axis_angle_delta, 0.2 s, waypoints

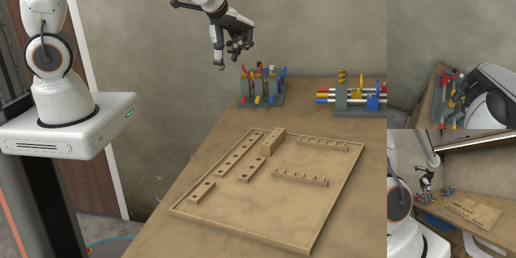R 423 345 166, -5 2 -100, 24 97 1, 37, tips 21 26 166, 21 107 167, 9 62 106, -14 57 94, -30 55 85. Base. Camera 798 -848 541, -36 83 -42, 93 34 -13

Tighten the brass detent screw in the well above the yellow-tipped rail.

position: -2.7 -2.0 1.3; rotation: -0.53 -0.82 0.22 2.3; gripper: 3.7; thumb: 0.0 0.0 0.0; index: 0.0 0.0 0.0; middle: 0.0 0.0 0.0; ring: 0.0 0.0 -0.1; little: 0.0 0.0 0.0
base: 0.0 0.0 0.0
